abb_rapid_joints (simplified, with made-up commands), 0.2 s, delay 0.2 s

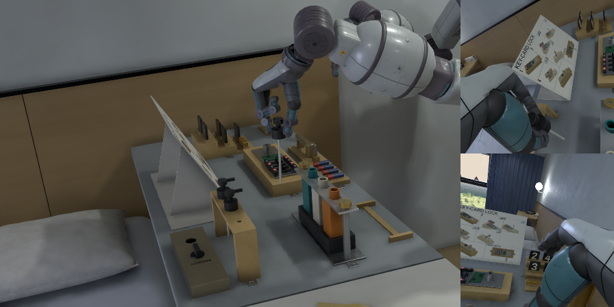R joints 22 38 -19 131 24 -60 47, 612 -135 272, 37 40 -84, 92 0 40, 119, tips 21 -14 152, 30 130 154, 6 130 154. L joints 53 46 -7 73 66 -87 -38, 756 552 301, 2 1 -100, -82 57 -1, 15, tips 22 -33 153, 23 -81 155, 9 -56 79. Torso joints 557. Camera 758 1831 737, 8 -93 -36, -99 -5 -10
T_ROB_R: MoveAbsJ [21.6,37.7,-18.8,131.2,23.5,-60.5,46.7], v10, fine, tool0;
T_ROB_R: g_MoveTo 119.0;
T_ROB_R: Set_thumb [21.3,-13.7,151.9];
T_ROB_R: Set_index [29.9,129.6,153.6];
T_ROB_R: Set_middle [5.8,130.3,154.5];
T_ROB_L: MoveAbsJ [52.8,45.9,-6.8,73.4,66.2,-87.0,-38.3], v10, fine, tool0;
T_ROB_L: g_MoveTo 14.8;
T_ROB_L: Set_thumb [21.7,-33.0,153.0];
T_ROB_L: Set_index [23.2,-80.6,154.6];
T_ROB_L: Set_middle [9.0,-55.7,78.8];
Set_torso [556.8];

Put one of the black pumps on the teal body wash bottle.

T_ROB_R: Set_thumb [21.2,-13.5,151.9];
T_ROB_R: Set_index [30.0,129.5,153.6];
T_ROB_R: Set_middle [5.7,130.2,154.5];
T_ROB_L: MoveAbsJ [58.6,44.8,-11.8,67.0,79.4,-102.6,-67.1], v150, fine, tool0;
T_ROB_L: g_MoveTo 0.0;
T_ROB_L: Set_thumb [23.1,-45.9,150.0];
T_ROB_L: Set_index [24.9,-68.9,151.5];
T_ROB_L: Set_middle [9.0,-55.8,78.7];
